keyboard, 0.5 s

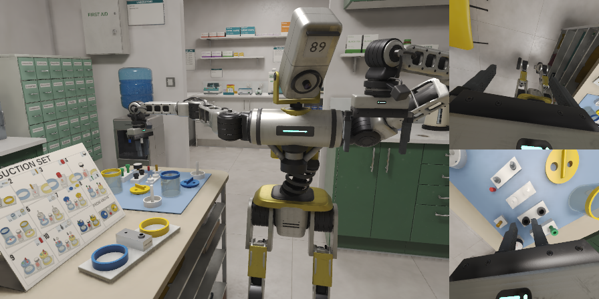R -380 384 1434, 7 100 -5, -56 0 -83, 30. L 344 187 724, 0 100 0, -98 0 22, 110. Base. Camera 520, 0 25 97, 100 1 0

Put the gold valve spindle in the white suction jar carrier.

R> d34 f39 w76 k1 e7
